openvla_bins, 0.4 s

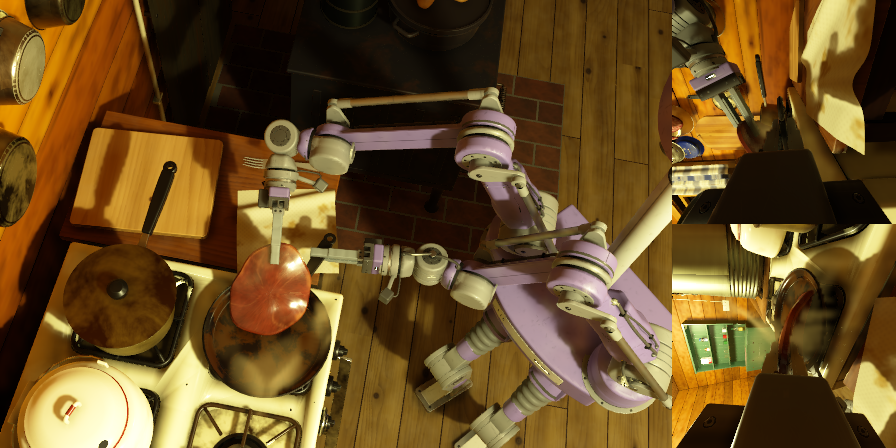R -121 68 1554, -7 100 -6, -4 6 100, 13. L -41 62 1642, -100 -9 2, -2 38 93, 8. Camera 2452, 6 -44 -89

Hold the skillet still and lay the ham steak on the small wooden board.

129 97 74 131 130 131 33 128 128 128 128 128 128 0
